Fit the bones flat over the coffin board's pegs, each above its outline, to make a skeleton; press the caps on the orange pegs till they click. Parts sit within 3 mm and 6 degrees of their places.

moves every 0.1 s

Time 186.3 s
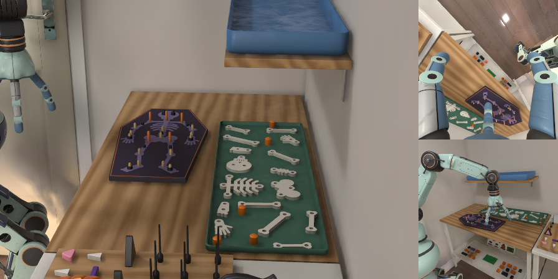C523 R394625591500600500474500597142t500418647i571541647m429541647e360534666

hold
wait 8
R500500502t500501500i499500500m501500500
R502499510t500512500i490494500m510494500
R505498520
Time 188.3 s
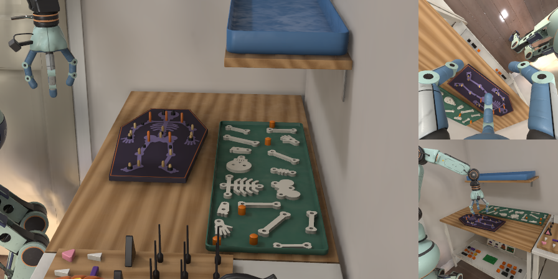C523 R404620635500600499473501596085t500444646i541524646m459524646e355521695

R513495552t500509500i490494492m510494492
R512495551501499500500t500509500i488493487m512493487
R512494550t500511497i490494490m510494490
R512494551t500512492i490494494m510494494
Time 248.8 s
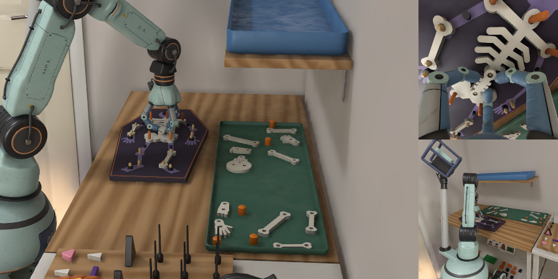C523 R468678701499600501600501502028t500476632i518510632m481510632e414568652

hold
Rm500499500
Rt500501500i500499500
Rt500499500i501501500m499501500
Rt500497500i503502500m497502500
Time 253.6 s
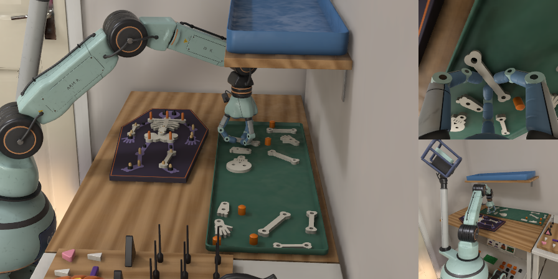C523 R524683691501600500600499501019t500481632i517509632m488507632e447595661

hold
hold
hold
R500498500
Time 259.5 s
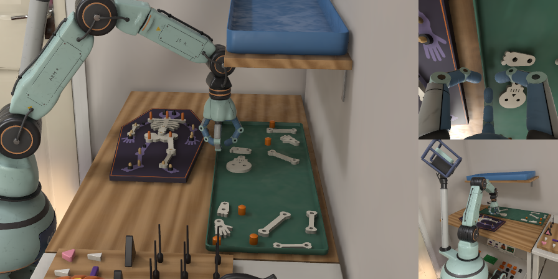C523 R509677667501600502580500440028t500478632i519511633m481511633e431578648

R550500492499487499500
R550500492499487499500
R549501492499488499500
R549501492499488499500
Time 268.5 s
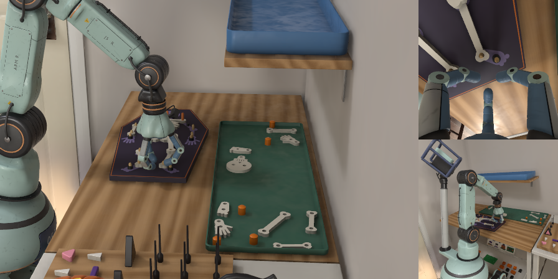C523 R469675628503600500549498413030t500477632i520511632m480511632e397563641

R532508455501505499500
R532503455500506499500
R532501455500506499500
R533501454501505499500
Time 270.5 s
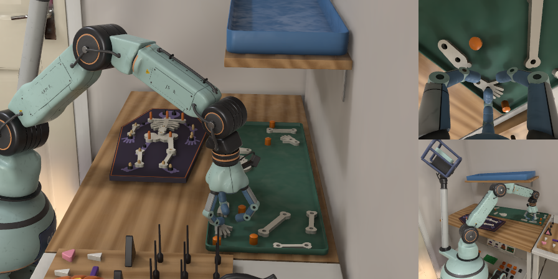C523 R512679569506600505525503403031t500477632i520511633m480511632e440591612

R500507500
hold
R502501498
R505501495
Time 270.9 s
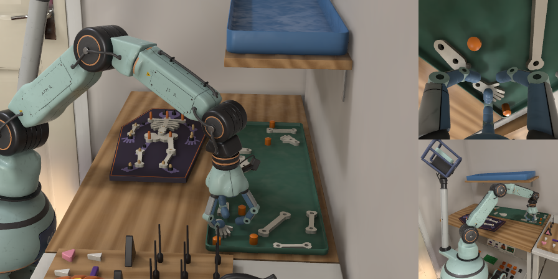C523 R513681569506600505525503403030t500477632i520511633m480511632e441592612

R508501491m499501501
R510501488
R511501486
R512501486m498502502
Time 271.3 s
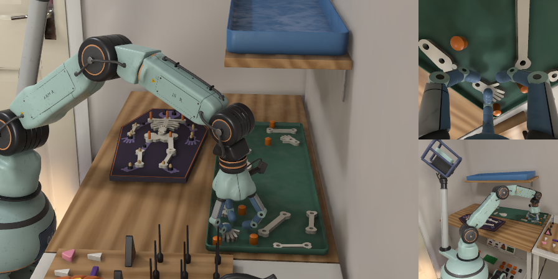C523 R517681564505600505525503403030t500477632i520511633m480511632e444597608

R510501488
R507500491
R504497495
R500494499
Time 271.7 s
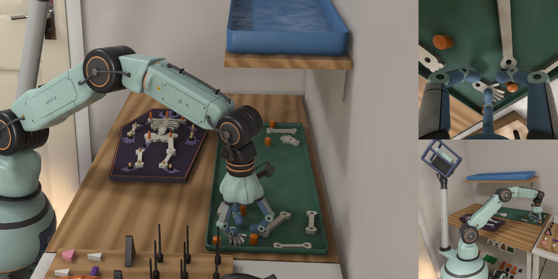C523 R520681560505600505525503403031t500477632i520511632m479512633e446602605

R495491503498503502500
R489490506497506504500m501499499
R488494507498507503500
R490497506498506503500
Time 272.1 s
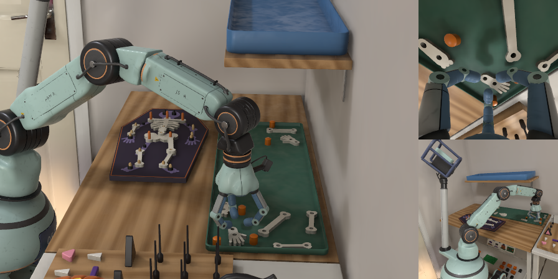C523 R516677562502600501518501402031t500476632i520511632m479512633e444598608

R494499503
R498500501
hold
hold
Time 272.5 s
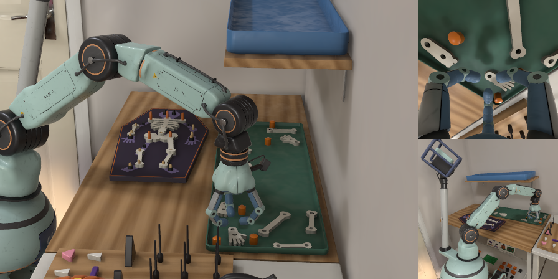C523 R515677563500600500515500401031t500477632i520511633m480512632e443596609

R500506501
R500512501
R500514501
R500512500
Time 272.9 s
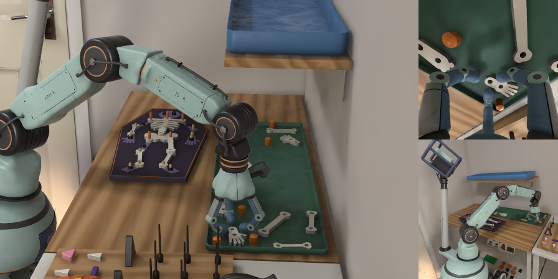C523 R514682563500600500515500401031t500477632i520511633m480512632e444597609

R500509500
R500506500
hold
hold
Rt500504501i496498501m504498501
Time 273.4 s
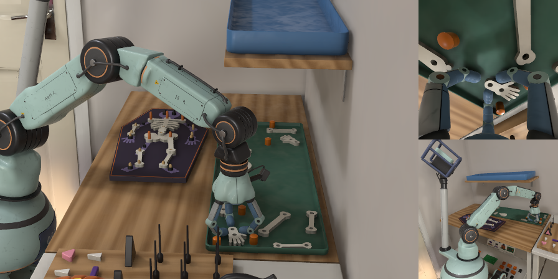C523 R514683563500600500515500401030t500477632i520511632m480511632e444598609

hold
Rt500504500
Rt500504500i496498500m504498500
Rt500501500i499500500m501500500
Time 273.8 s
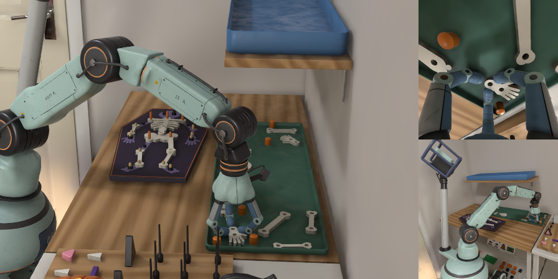C523 R514683563500600500515500401021t500482632i516509632m484509632e444598609

R500503500t500499499i498499499m502499499
hold
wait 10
R500498501
R500492501
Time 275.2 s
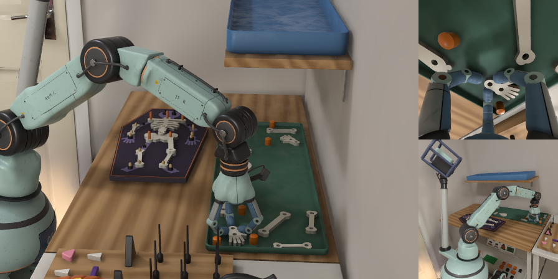C523 R515683563500600500515500401022t500481632i516509632m483509632e444598609

R500484502
R500480506501501500500
R502486523503501500500
R503494541505501500500
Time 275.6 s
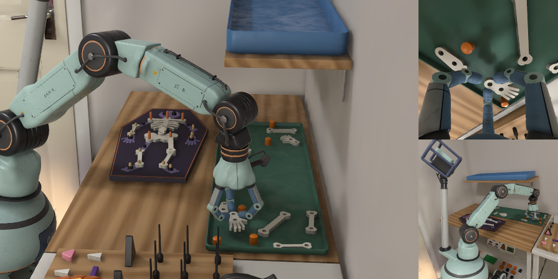C523 R515676571500600503514503401022t500481632i516509632m484509632e443595611

R503496551506502500500
R504496553507502500500
R504495553508501500500
R504495553508501500500
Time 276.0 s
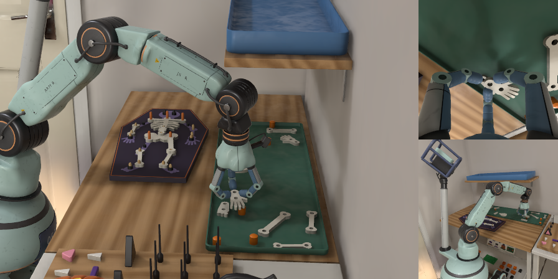C523 R516675591501599512512512401022t500481632i516509632m484509632e441589620

R504496553507502500500
R504498554507502500500
R504499554508502500500
R504500553508501500500
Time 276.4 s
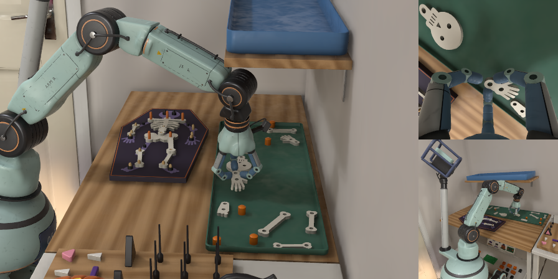C523 R518674618501597523509523403022t500481632i516509632m484509632e439585627

R504500553507501500500
R504500554507502500500
R504500553508502500500
R503499552508501500500
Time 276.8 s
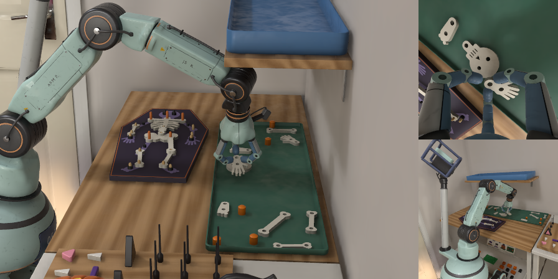C523 R519674642502594534507533406022t500481632i516509632m484509632e438584633

R503498554508501500500
R504497553507502500500
R504497552507502500500
R504497552507501500500
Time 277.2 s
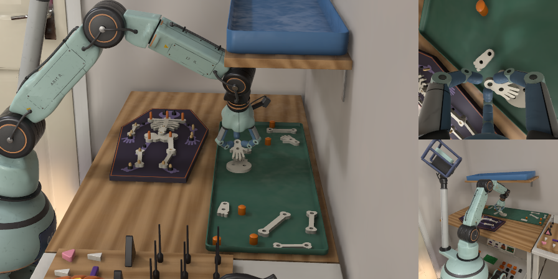C523 R521672666502590543504543410022t500481632i516509632m484509632e439584639

R504497553508501500500
R504497553508502501500
R504497552507502501500
R504498553507501500500
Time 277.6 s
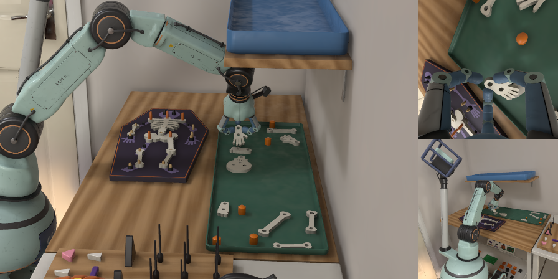C523 R522671690502585552502552415022t500481632i516509632m484509632e441586646

R503498554508501500500
R503500553508502500500
R504500553508502500500
R504499554508501500500
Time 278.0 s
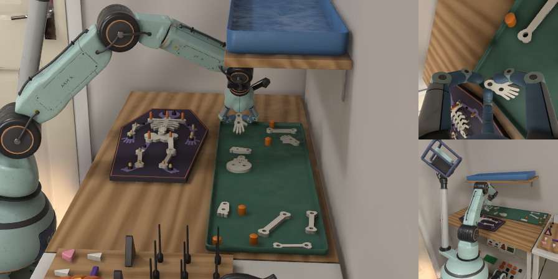C523 R524671714503579561499561421022t500481632i516509632m484509632e444589653

R504497553507501501500
R504494552507502501500
R503493550507502500500
R503496546507501500500
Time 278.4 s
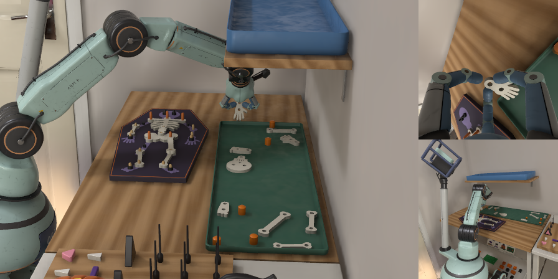C523 R525668737503573569497569427022t500481632i516509632m484509632e447595661

R502506529
R501514511502501500500
R501511502
R500504499
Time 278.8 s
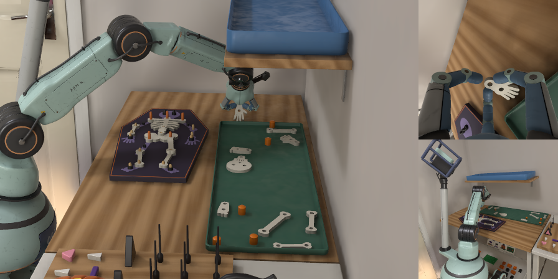C523 R526672742504571571496571429022t500481632i516509632m484509632e449599665

hold
hold
hold
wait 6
R500499494
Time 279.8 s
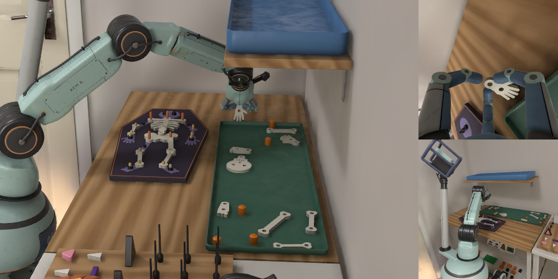C523 R525672742504571571497571429022t500481632i516509632m484509632e449598665

R499497488500499500500
R498494485
R499492485
R499492483
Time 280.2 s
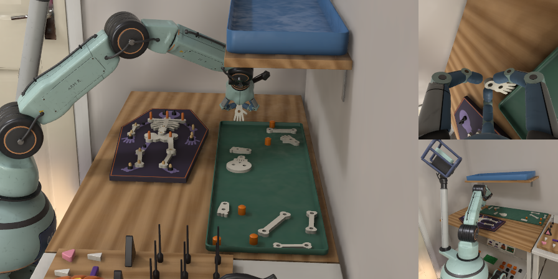C523 R525669735503571571497571429022t500481632i517509632m483509632e448596662

R499495482
R499497482
R499500482499500500500
R499501482498500500500
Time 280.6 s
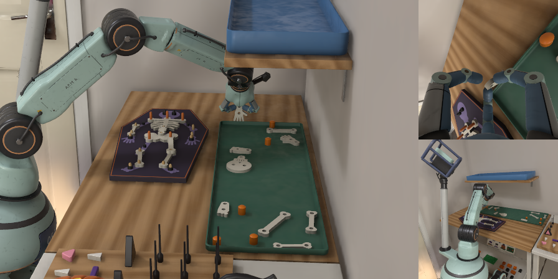C523 R525668727503571570497570429022t500481632i517509632m483509632e446593658

R499502483497500500500
R500503482497500501500
R499502482497500501500
R499502482497500500500
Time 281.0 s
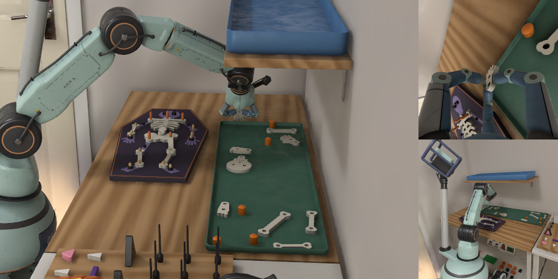C523 R524669719503574567497567426022t500481632i516509632m484509632e445591655

R499503483497500500500
R499504482497500500500
R499503482497500500500
R499503482497500500500
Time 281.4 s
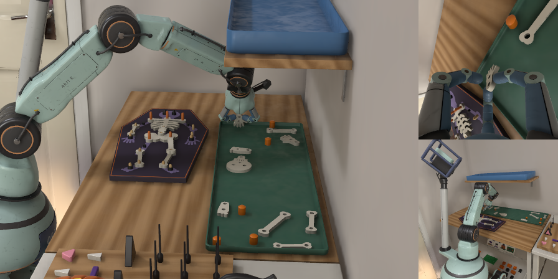C523 R524671711503577564497564423022t500481632i516509632m484509632e444590652

R499504483496500500500
R500507485495500501500
R500510487494500501500
R500513490493500500500
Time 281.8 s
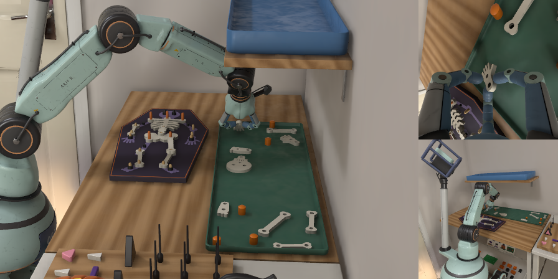C523 R524675705503582558496558418022t500481632i516509632m484509632e444590651

R499515493492500500500
R500516495493500500500
R500515497495500500500
R500509499
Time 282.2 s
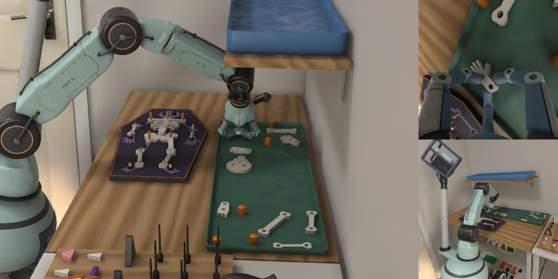C523 R524681703503586551496551414022t500481632i516509632m484509632e445591652

hold
hold
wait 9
Rt500499500i499500499m501500499
Rt500497501i502502500m498502500
